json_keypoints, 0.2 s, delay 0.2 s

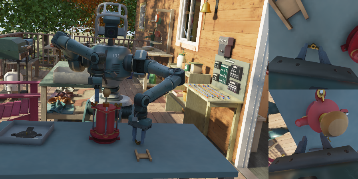R 474 50 202, 0 0 -100, 96 29 0, 45. L 510 286 24, 0 0 -100, -40 -92 0, 37. Base. Camera 1737 419 587, -96 -14 -24, -16 98 7
{"right": {"points": [473.8, 50.2, 321.7, 443.1, 40.9, 201.7, 504.8, 59.8, 201.8]}, "left": {"points": [509.8, 285.7, 144.5, 498.3, 259.5, 24.5, 521.0, 311.5, 24.4]}, "base": [0.0, 0.0, 0.000]}

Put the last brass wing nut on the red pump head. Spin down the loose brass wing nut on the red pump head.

{"right": {"points": [509.2, 57.0, 321.1, 478.3, 47.7, 201.1, 540.2, 66.7, 201.2]}, "left": {"points": [501.6, 293.0, 204.0, 495.5, 270.3, 84.0, 508.5, 315.2, 84.0]}, "base": [-0.2, 0.1, 0.000]}
